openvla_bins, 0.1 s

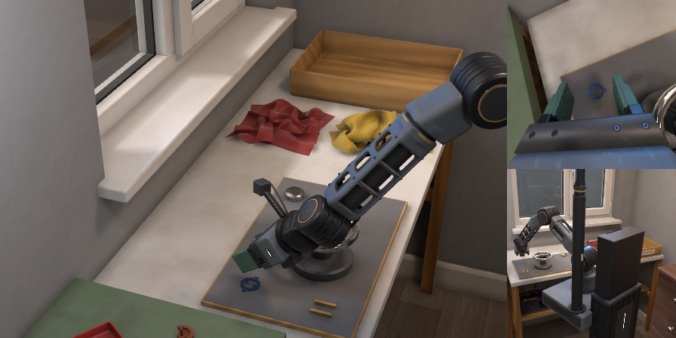R 1 152 1500, -61 34 72, 57 -44 69, 62. Base. Camera 1018, -1 -85 -53

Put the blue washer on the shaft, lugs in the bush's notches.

127 130 129 128 128 128 169 128 128 128
